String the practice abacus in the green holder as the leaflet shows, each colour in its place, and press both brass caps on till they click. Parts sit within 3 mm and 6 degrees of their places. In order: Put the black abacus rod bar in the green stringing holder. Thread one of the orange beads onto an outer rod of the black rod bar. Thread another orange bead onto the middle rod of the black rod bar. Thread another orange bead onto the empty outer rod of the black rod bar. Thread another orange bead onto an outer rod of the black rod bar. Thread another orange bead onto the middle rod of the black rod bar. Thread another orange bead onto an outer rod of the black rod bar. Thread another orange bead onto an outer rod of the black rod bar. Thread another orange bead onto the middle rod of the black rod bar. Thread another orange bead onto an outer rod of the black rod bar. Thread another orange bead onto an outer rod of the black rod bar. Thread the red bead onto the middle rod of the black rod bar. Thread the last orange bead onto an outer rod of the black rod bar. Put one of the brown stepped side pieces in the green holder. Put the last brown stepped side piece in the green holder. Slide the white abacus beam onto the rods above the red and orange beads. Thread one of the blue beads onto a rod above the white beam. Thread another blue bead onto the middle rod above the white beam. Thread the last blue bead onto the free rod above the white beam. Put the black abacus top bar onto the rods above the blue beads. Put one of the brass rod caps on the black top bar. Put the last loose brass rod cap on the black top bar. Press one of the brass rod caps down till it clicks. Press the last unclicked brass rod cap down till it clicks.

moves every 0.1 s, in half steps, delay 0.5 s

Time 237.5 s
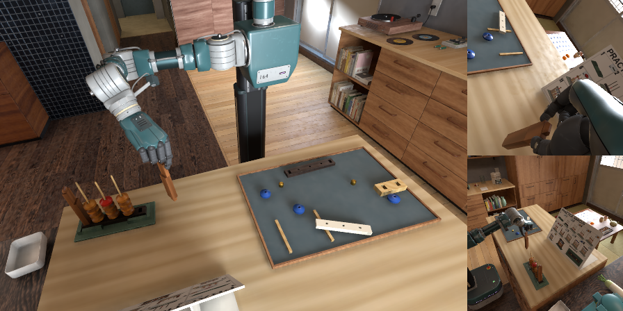C539 R449609376500600500576500435012t515528625i515565626m507544564r490543558l479541552e405577466

Rt500510498i501491498m500500497r500501497l501501498e503534489
Rt501512497i502489497e504526491
Rt502516496i503485496m500500497r500501497l500501498e502518493
Rt501514497i502486496m500500497l500501498e501514496
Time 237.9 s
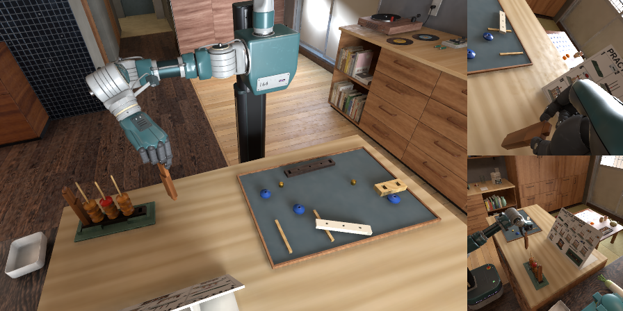C539 R449609376500600500576500435012t515527624i515565626m507543568r490541561l478540555e405584464

Rt501512497i501488496r500501498
Rt501510498i501490497m500501498r500501498e499508498
Rt501508498i501492498l500500499
Rt501507498i501493498
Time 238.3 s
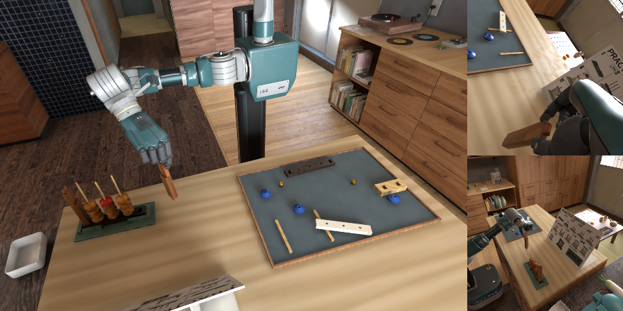C539 R449609376500600500576500435011t515528624i515564625m507544566r490542559l479541554e406591462

Rt501506498i501494498m500500501r500500501l500500501
Rt501506499m500499502r500499502
Rt501508498i501492498l501499502
R501498504t501513497i502488497l501499500
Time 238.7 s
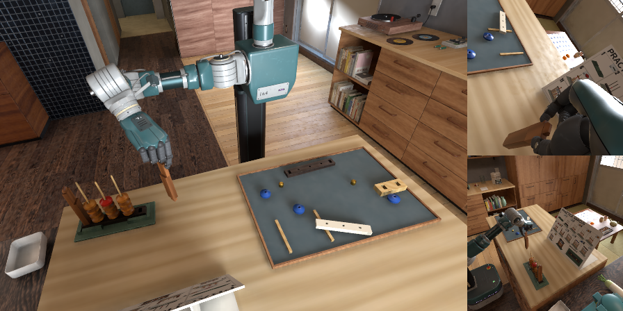C539 R449609376500600500576500435011t515528624i515564625m507544563r490543557l478542552e406593461

R504484505500504500500t502518495i503483495r499501499l500500499
R504464507499512498500m500501499
R506436513499522498500t501516496i502485495r500501498
R501418520500530500500t501514497i501486496m500501498
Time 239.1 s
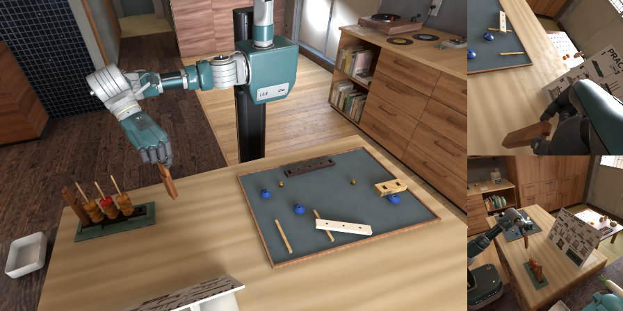C539 R449609376500600500576500435012t515527624i515564625m507545564r490543557l478542552e406593460

R475432521500534500500t501513497i501487496
R441468518500536500500t501511497i502489497
R421516507500538500500t501509498i502491498
R420554497502538499500t501507498i501493498
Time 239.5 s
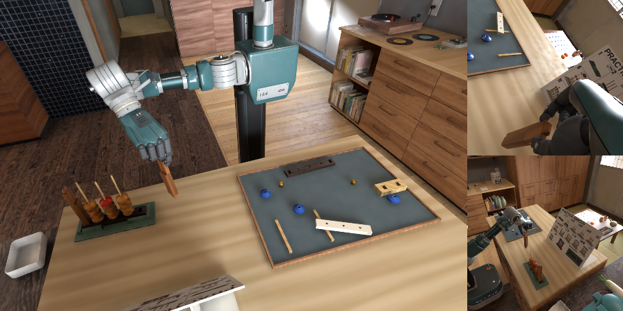C539 R449606377500600500573500432011t515528624i516564625m507544565r490543557l478541552e406593460

R429572490500536500500t500506498i500494498m499500501r500500501
R437572490500534500500t500505499m499499502r500499501l501500501
R452558492498528501500t501507499m500499503r500499502l501499502
R467540494498520501500t501511497i501490497
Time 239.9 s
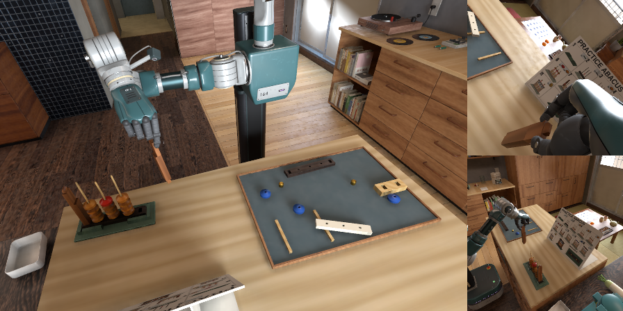C539 R444594380501600500555500417012t515528625i515564625m507545563r490543556l478541551e406593461

R485520498500510500500t501516496i502486496m500501500r499500500l500501500
R496506501m500501499r499501498l500501499
Rt501514496m500501498
R503498503499500502500l500500499
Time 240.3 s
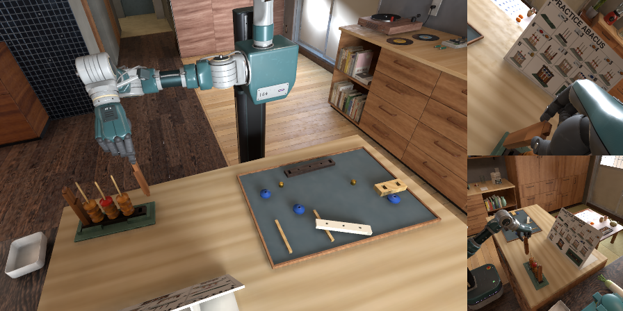C539 R428606378501600500532500405012t515527624i515564625m506545564r490543557l478541552e403594472

Rt501512497i502486496
Ri502487496
Rt501511497i502488497
hold
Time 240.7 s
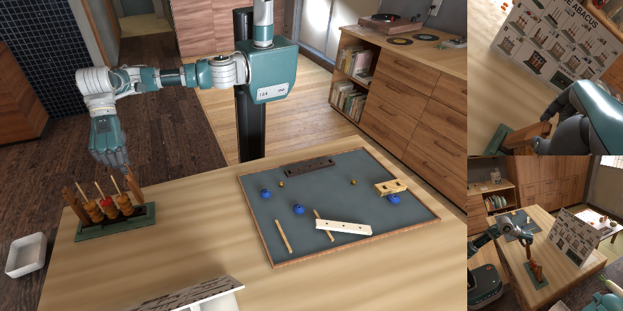C539 R424612377501600500523500403011t515529624i515564625m507545565r490542558l478542552e403593475

R502500501t501510497i502489497
R504500499t501510498
Rt501509498i501490497
R502498501
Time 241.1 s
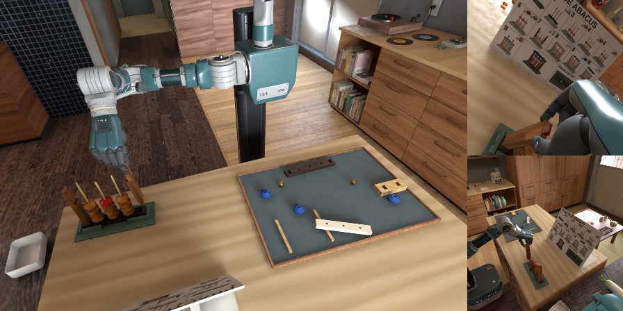C539 R424612377500600500523500403011t515528624i515564625m507545563r489543556l478542551e403593476

hold
hold
R500508500501498504500
R498516499500496508500
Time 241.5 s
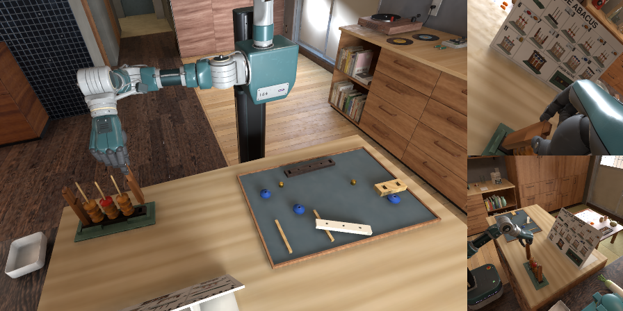C539 R424612377500600500523500403012t515528624i515564625m507545563r489543556l478542551e403593476

R497522497498496509500
R497518497498496509500
R498512499500498506500
hold
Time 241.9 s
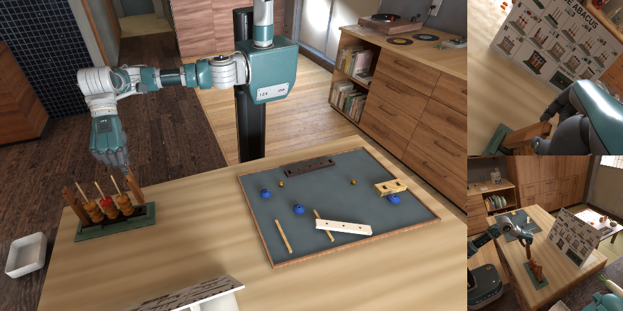C539 R424612377500600500523500403012t515528624i515564625m507545563r489543556l478542551e403593476

hold
hold
R502502501
R500508500
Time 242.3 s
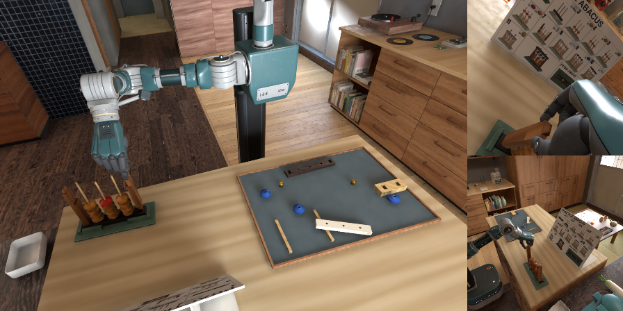C539 R423616376495600499526501403012t515528624i515564625m507545563r489543556l478542551e403593476

R500512500
R501512502
hold
hold
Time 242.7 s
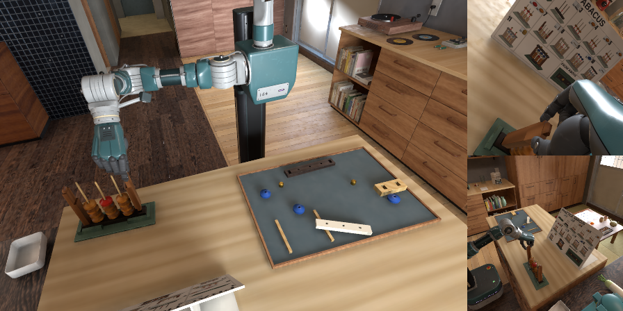C539 R423617376494600500526501403012t515528624i515564625m507545563r489543556l478542551e403593476

hold
R502504501
R502510501
R501514502
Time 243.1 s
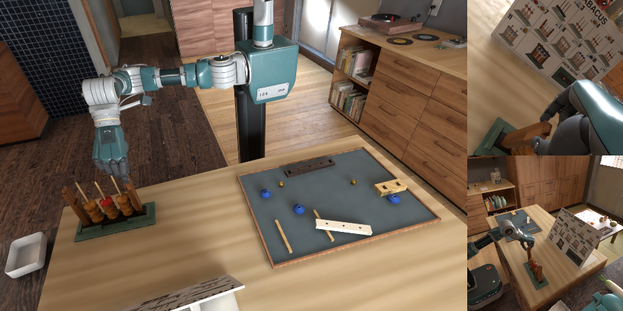C539 R422619376494600500526501403012t515528624i515564625m507545563r489543556l478542551e403593476

R501512502
R502508501
Rt500511497
hold
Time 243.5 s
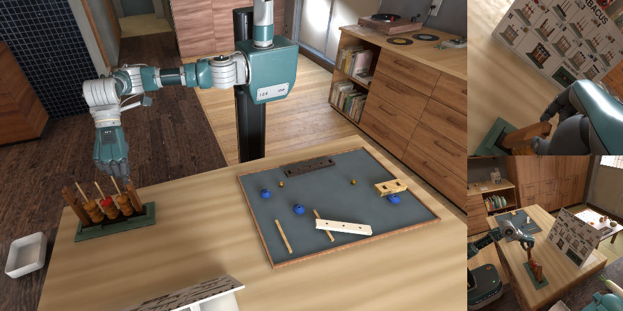C539 R422620376494600500526501403012t515528624i515564625m507545563r489543556l478542551e403593477

hold
Rt500505499i501495499
Rt500499500i500499500
Rt500499500i500501500
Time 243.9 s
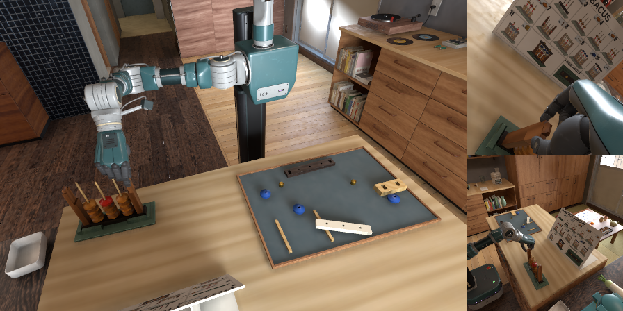C539 R422622376494600500526501403012t515528624i515564625m507545563r489543556l478542551e403593477

Rt500498500i500501500
Rt500498500i500502500
Rt500497500i500503500
Rt500492500i500509500m500498503r500499502l500499501
Rt500493500m500500506r501497504l501497503
Rt500495500m500500506r500498506l501498505
Rm499500506r500499503
Rm499499505r500500502
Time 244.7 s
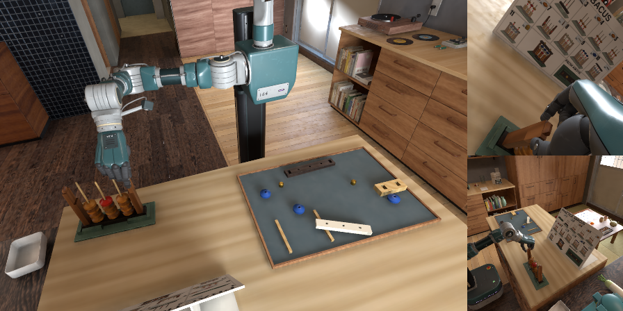C539 R422623376494600500526501403015t515525624i515566625m507545563r489543556l478542551e403593477

Rm500499504r500500502l500500502
R501488502m500500502
R501470504m500500501r500500502
R509450502m500500501r500500502l501500502
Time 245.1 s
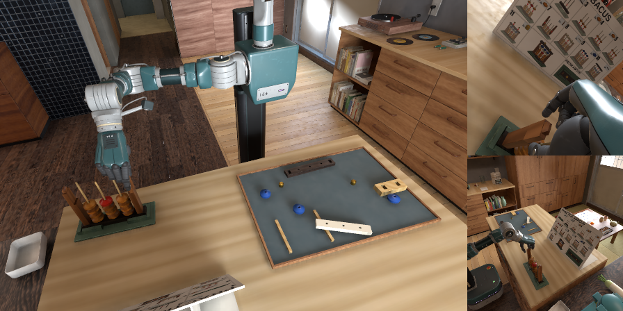C539 R422623376494600500526501403026t515518624i515575626m507545568r490540560l478539554e403593477

R521436500r500500502
R546446496500504500500r500500502
R582474490500506500500
R610498486500508500500
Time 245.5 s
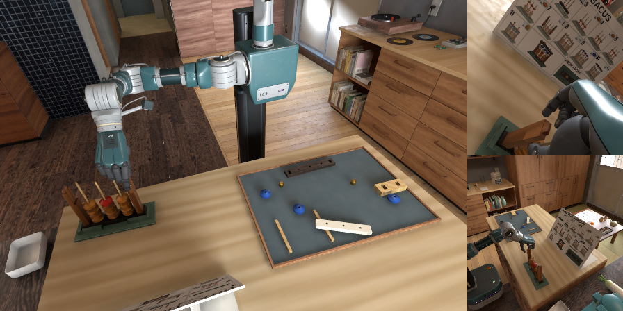C539 R422622376494600500526501403027t515518624i515575626m506543573r490540563l478539557e403593477

R619510486500510500500
R619514486500510500500
R617518487500508500500
R617518487500508500500
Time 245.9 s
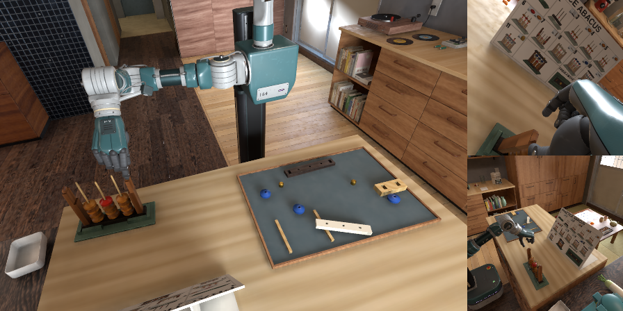C539 R426611375494600499525501403027t515518624i515575626m506543574r490540566l479539559e403593473

R617520487500508500500
R617520487500510500500
R617522487500510500500
R617522487500510500500
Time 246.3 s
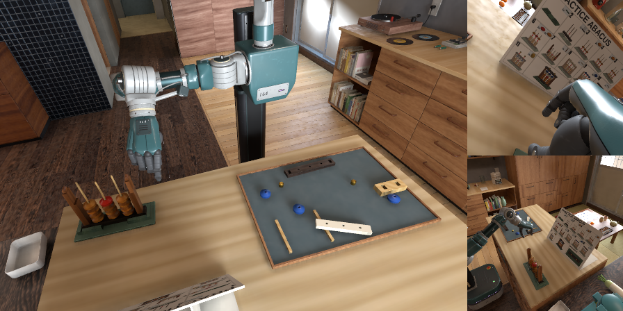C539 R449612372493600500518501402027t515518624i515575626m506543574r490540566l479539559e406592461

R615522487500508500500
R615522487500508500500
R615524487500508500500e572488424
R615526487500510500500e580486428
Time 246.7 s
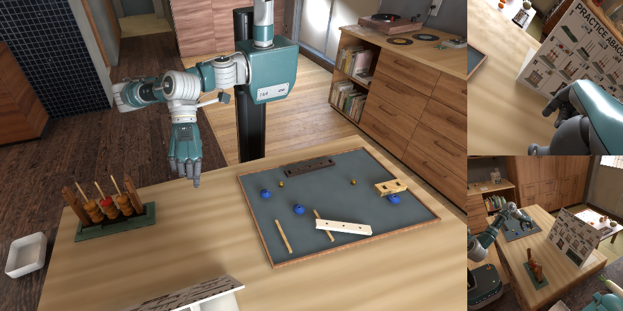C539 R473617369493600500512501401027t515518624i515575626m506543574r490540566l479539559e413594444

R613522488499510498500e587492432
R615526487499508498500
R612526486500508500500
R613528488500510500500
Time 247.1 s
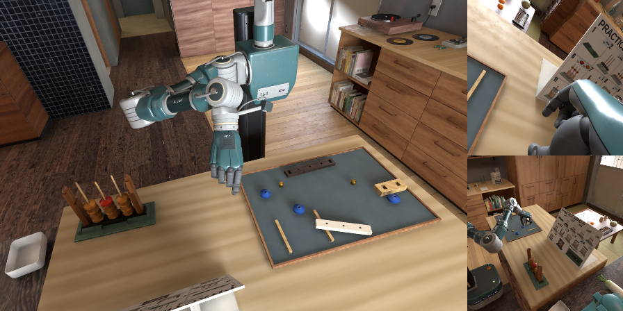C539 R497621366493600500505501400027t515518624i515575626m506543574r490540566l479539559e427597425

R613530488500510500500
R613530488498508501500
R613530488498508501500e612508476
R611532488498510501500e612508484
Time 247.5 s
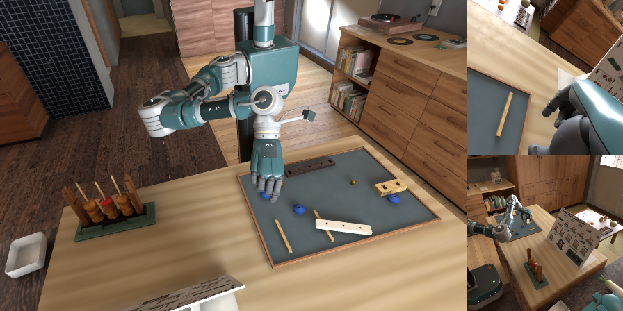C539 R520627363493600501498501400027t515518624i515575626m506543574r490540566l479539559e446595411

R605534488498510499500e606508492
R587534491499508498500
R561528494
R532520497498502501500
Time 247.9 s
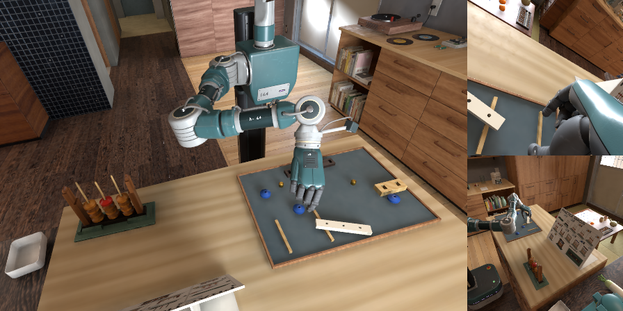C539 R543633359493600501492501400027t515518624i515575626m506543574r490540566l479539559e469598402

R513510501
hold
hold
hold
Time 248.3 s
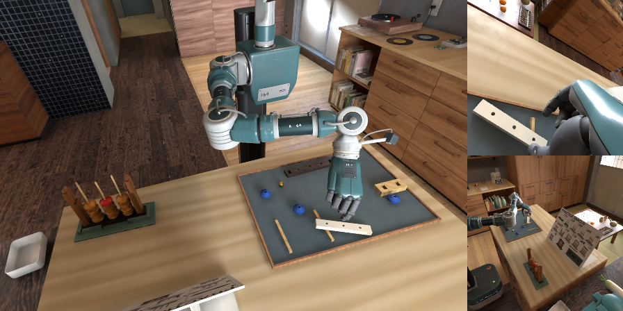C539 R565640357493600501485500401027t515518624i515575626m506543574r490540566l479539559e490599400

Ri500502500m500500501
Rt500493501i501509501m499501511
Rt500483501i502519501m498512532
Rt500474499i507525499m498541547
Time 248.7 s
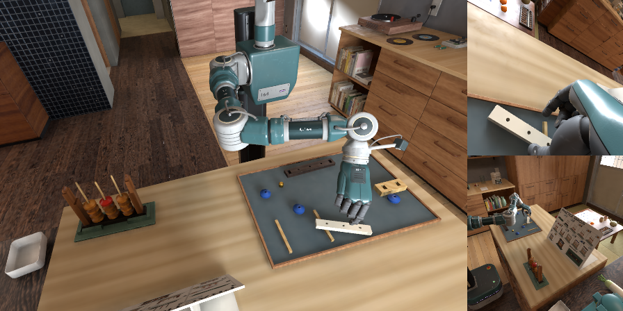C539 R569643356492600501484500401027t515518624i515575626m506543574r490540566l479539559e495601400

Rt500477498i506517499m500555539
Ri506512498m502549518
Rm502528502
Rm501512499
Rt500499500
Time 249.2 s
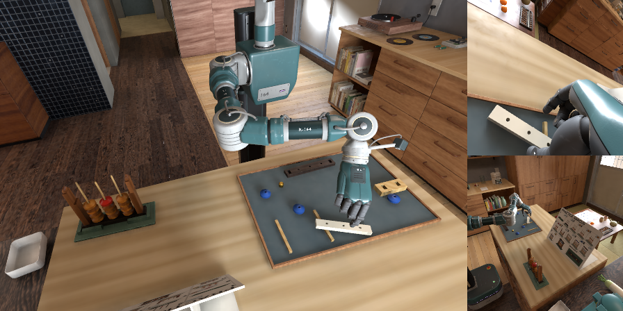C539 R569643356493600501484500401038t515511625i516585627m506544588r490540566l479539559e495601400

hold
Rt500507502i500497501m500496500
Rt500513502i500491501m500491500
Rt500513501i500488500m500488500
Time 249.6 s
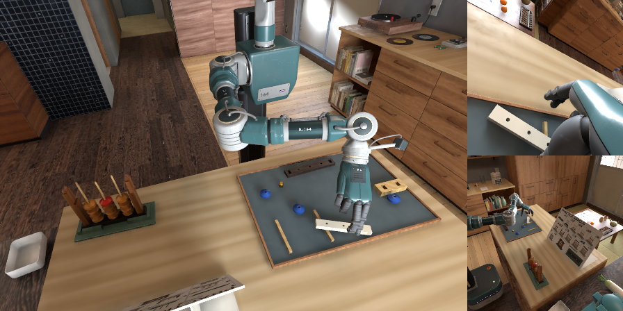C539 R569643356493600501484500401096t515489623i523604625m506602626r490540566l479539559e495601400

Rt500510500i500490500m500488500
Rt500507499i500491499m500488500
Rt500509500i500489500m500488500
Rt500511500i500489500m500488500
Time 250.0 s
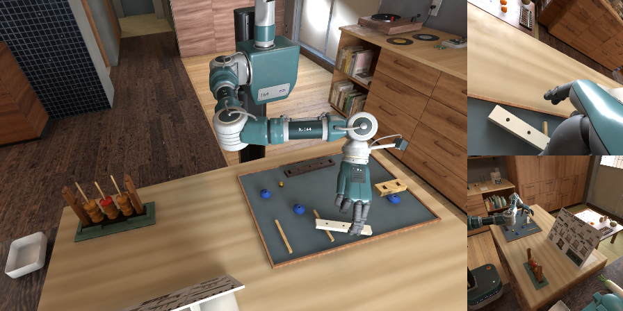C539 R569643356493600501484500401096t515491624i523603625m506604625r490540566l479539559e495601400

Rt500511500i500488500m500488500
Rt500510500i500495500m500495500
Rt500503500i500495500m500495500
Rt500503500i500497500m500497500
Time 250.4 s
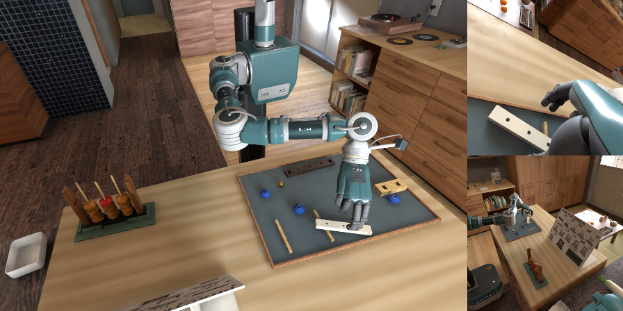C539 R569643356493600501484500401068t515505625i523588625m506589625r490540566l479539559e495601400

Rt500500499i500499500m500499500
Rt501510498i500495499m500495498r500500499l500500499
Rt500502500i500499500m500499500r500499500l500500501
R502502501t501506499i500496499m500496499r500500499l500500499
